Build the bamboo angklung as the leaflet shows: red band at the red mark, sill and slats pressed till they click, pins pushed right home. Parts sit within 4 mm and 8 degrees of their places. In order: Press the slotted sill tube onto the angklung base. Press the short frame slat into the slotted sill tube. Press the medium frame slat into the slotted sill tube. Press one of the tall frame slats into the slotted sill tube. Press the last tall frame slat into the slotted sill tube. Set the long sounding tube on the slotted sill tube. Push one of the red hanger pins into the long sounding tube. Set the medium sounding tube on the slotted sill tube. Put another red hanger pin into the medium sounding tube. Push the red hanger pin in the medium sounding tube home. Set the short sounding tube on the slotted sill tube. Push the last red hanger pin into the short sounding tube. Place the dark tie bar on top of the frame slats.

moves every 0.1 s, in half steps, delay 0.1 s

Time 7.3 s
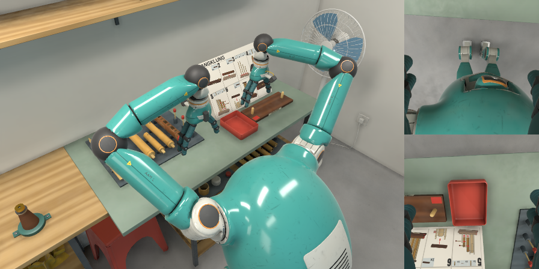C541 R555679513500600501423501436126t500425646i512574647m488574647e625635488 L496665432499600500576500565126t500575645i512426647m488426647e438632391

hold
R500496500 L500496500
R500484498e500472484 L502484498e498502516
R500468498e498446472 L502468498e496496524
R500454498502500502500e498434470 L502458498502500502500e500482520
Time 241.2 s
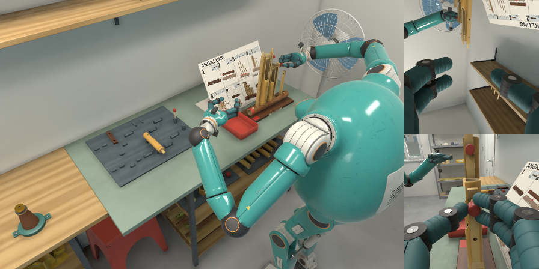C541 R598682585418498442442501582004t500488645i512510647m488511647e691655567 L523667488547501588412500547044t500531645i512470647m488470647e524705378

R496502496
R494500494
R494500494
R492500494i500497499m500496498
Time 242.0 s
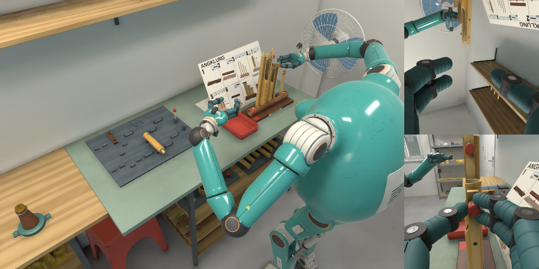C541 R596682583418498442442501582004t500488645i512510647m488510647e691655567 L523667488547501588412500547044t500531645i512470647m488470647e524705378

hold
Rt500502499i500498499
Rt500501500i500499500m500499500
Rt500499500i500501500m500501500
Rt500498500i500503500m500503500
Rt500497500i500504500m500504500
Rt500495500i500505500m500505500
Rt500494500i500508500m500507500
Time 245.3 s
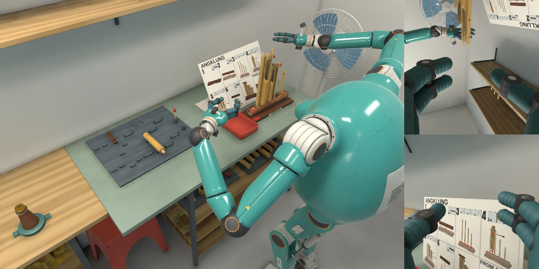C541 R592660614405505529530524592060t500461645i512538647m488538647e709640558 L523667488547501588412500547044t500531645i512470647m488470647e524705378

R506502484482518480500
R508504480482518476500
R510506474482516476500
R510506470482514474500
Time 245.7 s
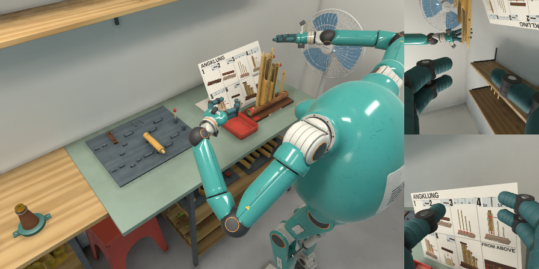C541 R594661610412524540546531583060t500461645i512538647m488538647e713642556 L523667488547501588412500547044t500531645i512470647m488470647e524705378

R510510464482514472500
R508516458482512470500
R508518452482510468500
R508520446482510468500
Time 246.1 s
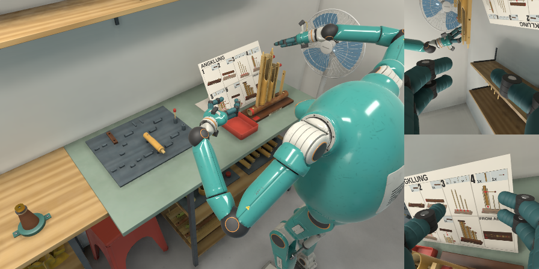C541 R597664601425549545562530572060t500461645i512538647m488538647e712638556 L523667488547501588412500547044t500531645i512470647m488470647e524705378

R506522438482510470500
R500522434482508472500
R496520436480508476500
R492518442480506482500
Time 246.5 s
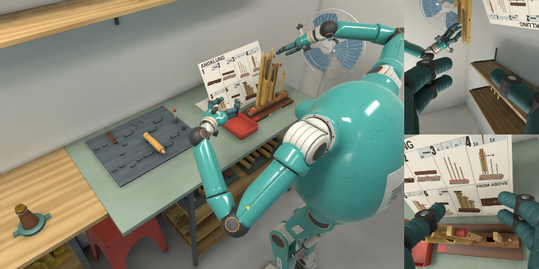C541 R598669588441569541573524564060t500461645i512538647m488538647e705639561 L523667488547501588412500547044t500531645i512470647m488470647e524705378

R492514452484504486500
R492510462488504492500
R494506476492502496500
R496504490496500498500
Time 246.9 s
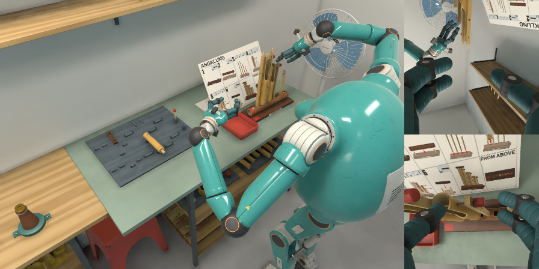C541 R597672578449578535578525558060t500461645i512538647m488538647e699641564 L523667488547501588412500547044t500531645i512470647m488470647e524705378

R500502500
hold
hold
hold
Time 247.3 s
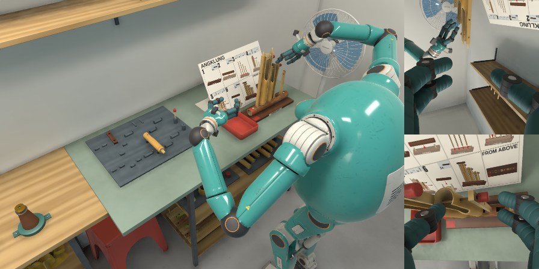C541 R596672577449579535578525558060t500461645i512538647m488538647e699641564 L523667488547501588412500547044t500531645i512470647m488470647e524705378

R496506506
R492514512500502502500
R488518512
R488518510
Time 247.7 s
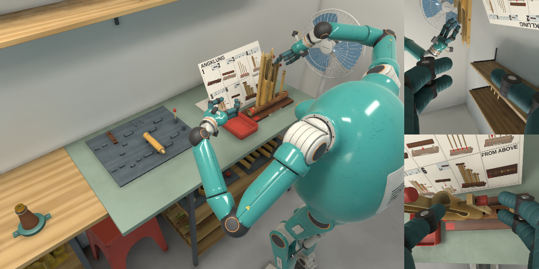C541 R595674579449579535578525557060t500461645i512538647m488538647e698642565 L523667488547501588412500547044t500531645i512470647m488470647e524705378

R488518508
R490516508
R494510504
R498502502
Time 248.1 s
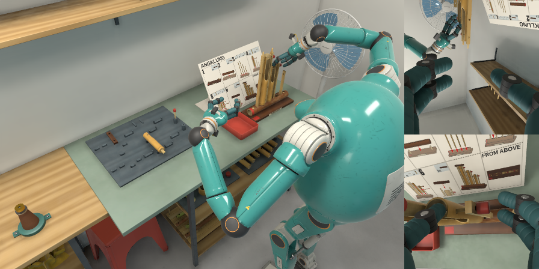C541 R593678580449579535578525557060t500461645i512538647m488538647e696645566 L523667488547501588412500547044t500531645i512470647m488470647e524705378

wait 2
Rt500504500i500496500m500496500
hold
Rt500504500m500496500
Rt500504500i500496500m500496500
Rt500504500m500496500
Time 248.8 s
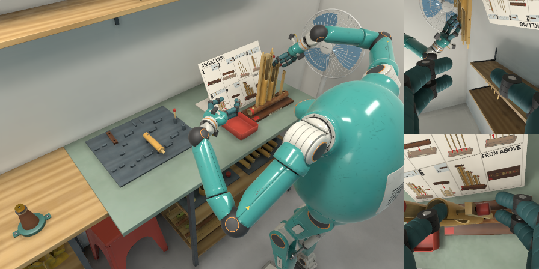C541 R593678581449578535578525557053t500465645i512534647m488535647e696646566 L523667488547501588412500547044t500531645i512470647m488470647e524705378

Ri500497500
Rt500504500
hold
Rt500503500
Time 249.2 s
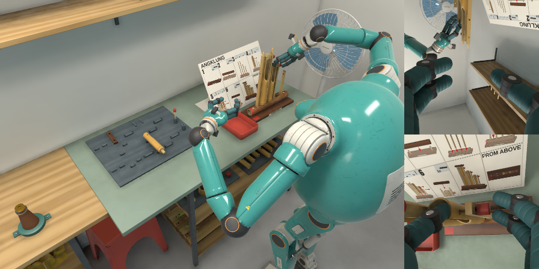C541 R593678581449578535578525557046t500468645i512532647m488532647e696646566 L523667488547501588412500547044t500531645i512470647m488470647e524705378

Rt500504500
hold
Rt500504500
hold
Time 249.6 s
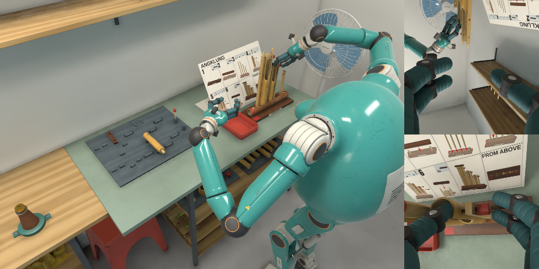C541 R593678581449578535578525557042t500472645i512531647m488531647e696646566 L523667488547501588412500547044t500531645i512470647m488470647e524705378

hold
hold
Ri500497500m500496500
hold
Ri500497500
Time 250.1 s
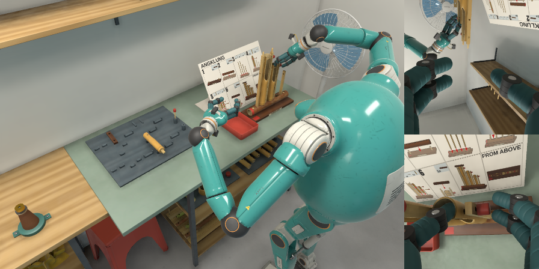C541 R593678581449578535578525557039t500474645i512531647m488531647e696646566 L523667488547501588412500547044t500531645i512470647m488470647e524705378

Ri500497500m500496500
Ri500497500m500496499
Ri500497500m500496499
Ri500497500m500496499
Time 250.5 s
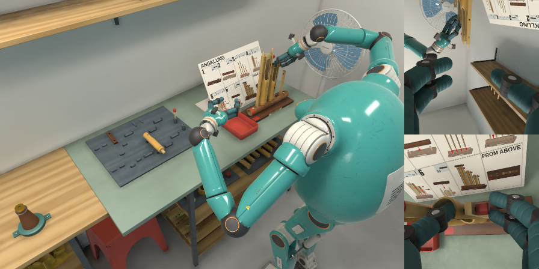C541 R593678581449578535578525557036t500474645i512527647m488527647e696646566 L523667488547501588412500547044t500531645i512470647m488470647e524705378

Rm500496500
Rm500497500
hold
hold
Rt500495500i500505500m500506500
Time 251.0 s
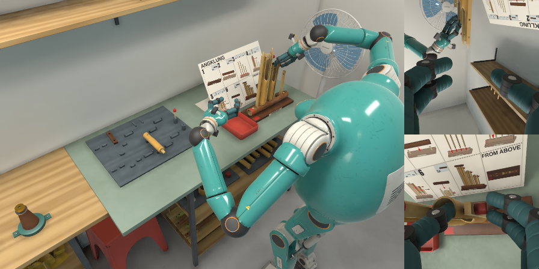C541 R593678581449578535578525557033t500474645i512524647m488525647e696646566 L523667488547501588412500547044t500531645i512470647m488470647e524705378

Rm500507500
Rt500495500i500505500m500507500
Rm500503500
Rm500500499
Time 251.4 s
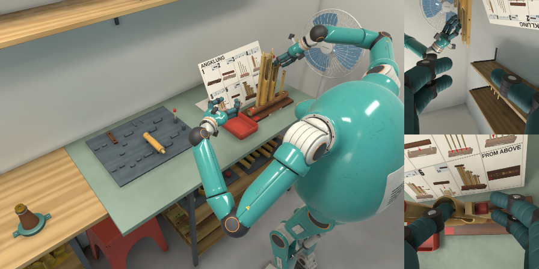C541 R593678581449578535578525557043t500470645i512529647m488531647e696646566 L523667488547501588412500547044t500531645i512470647m488470647e524705378

Rm500499500
R500498500m500499500
R500494500
R500490500
R500484500
R502482498
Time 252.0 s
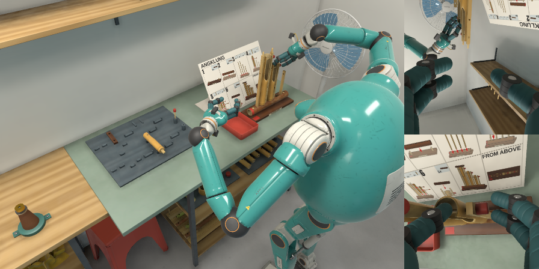C541 R593677581449578535578525557044t500469645i512530647m488530647e696645566 L523667488547501588412500547044t500531645i512470647m488470647e524705378

R508482494
R512484492
R510484494
R506490496
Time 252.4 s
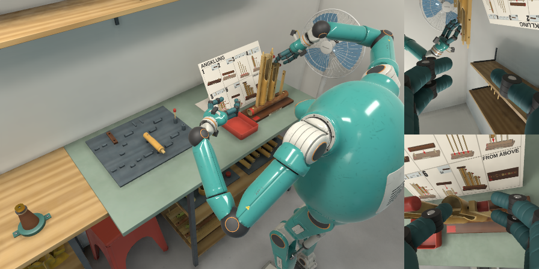C541 R595672579449578535578525557044t500469645i512530647m488530647e697643565 L523667488547501588412500547044t500531645i512470647m488470647e524705378

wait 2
R500500500
hold
Rt500492500i500508500m500508500
hold
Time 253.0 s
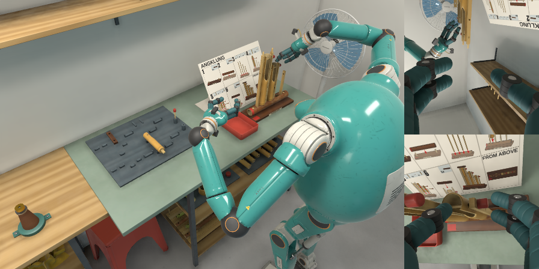C541 R595671579449578535578525557046t500468645i512531647m488531647e697642565 L523667488547501588412500547044t500531645i512470647m488470647e524705378

hold
hold
hold
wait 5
R508508502
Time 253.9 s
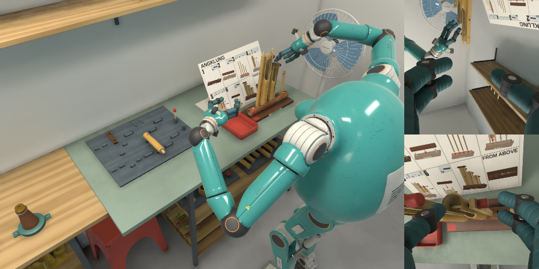C541 R595671579449578535578525557059t500461645i512537647m488538647e697642565 L523667488547501588412500547044t500531645i512470647m488470647e524705378

R514514506502498500500
R508518508
R496520508500500500500
R488522510
